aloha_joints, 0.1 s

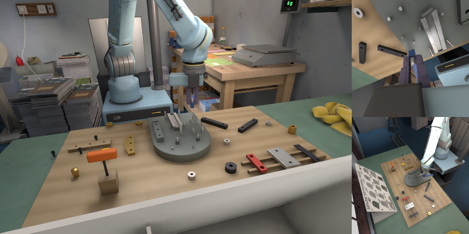R joints -17 27 17 112 -25 49 48, 456 228 115, 0 0 -100, -34 -94 0, 11. Torso joints 506. Camera 1021 46 349, -88 19 -44, 23 97 -4
[-0.290, 0.475, 0.304, 1.960, -0.429, 0.859, 0.833, 0.15, 0.506]

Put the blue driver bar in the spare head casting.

[-0.149, 0.480, 0.356, 1.975, -0.466, 0.850, 0.519, 0.00, 0.506]
